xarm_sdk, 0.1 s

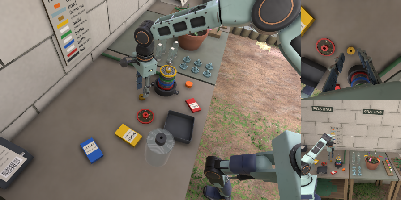R 618 -220 66, 0 0 -100, 75 -67 0, 48. Base. Camera 468 301 666, 13 -62 -78, -95 -30 8
arm.set_servo_cartesian([618.3, -220.0, 66.2, -179.8, -0.1, 48.2])
arm.set_gripper_position(297)
base.move(0.0, 0.0, 0.0)

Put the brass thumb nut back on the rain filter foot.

arm.set_servo_cartesian([618.4, -220.1, 62.6, -179.8, -0.1, 48.2])
base.move(-0.1, 0.1, 0.0)
